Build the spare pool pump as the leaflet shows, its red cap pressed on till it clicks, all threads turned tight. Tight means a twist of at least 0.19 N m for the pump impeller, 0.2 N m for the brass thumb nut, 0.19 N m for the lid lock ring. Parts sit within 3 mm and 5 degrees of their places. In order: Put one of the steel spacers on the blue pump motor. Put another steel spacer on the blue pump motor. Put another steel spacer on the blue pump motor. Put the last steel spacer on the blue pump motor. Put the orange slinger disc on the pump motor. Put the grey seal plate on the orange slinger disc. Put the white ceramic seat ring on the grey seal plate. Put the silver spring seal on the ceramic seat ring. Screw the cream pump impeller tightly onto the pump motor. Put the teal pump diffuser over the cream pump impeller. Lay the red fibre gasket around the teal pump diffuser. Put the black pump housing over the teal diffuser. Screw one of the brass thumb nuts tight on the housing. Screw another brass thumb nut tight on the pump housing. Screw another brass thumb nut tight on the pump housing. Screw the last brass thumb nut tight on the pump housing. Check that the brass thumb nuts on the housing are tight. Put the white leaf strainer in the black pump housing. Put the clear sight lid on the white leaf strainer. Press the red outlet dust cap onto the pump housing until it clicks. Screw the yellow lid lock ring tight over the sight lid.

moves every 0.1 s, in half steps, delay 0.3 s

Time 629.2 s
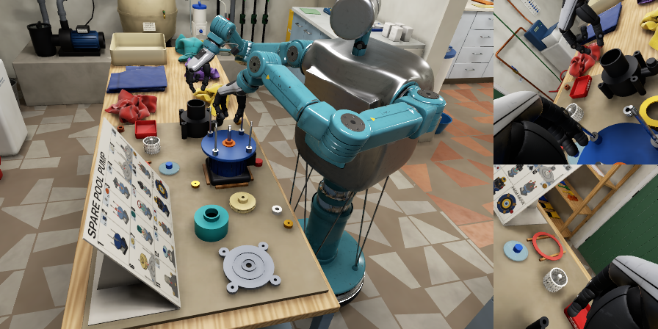C536 R468633539500600500416500445010t515529624i516565625m506543574e512622610 L499625482500600503585501448026t515474624i524432625m506432625e564597413

hold
L500500500t500501500
Lt499508502i500490501m500496501
Lt498527501i500469498m500479501
Lt499544494i499451489m499459495
Lt500549484i497454484m498447485
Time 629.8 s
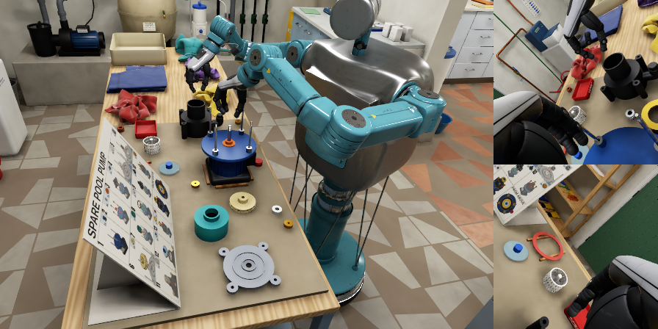C536 R468633539500600500416500445010t515529624i516565625m506543574e512622610 L499624482500600503585501448027t515474624i524432625m507432625e564596414

Lt501536482m497463485
Lt500520486i498485490m498481490
Lt501508493m499491494
Lt501503497m500494496
L498500496t501497503i500503503m500502503
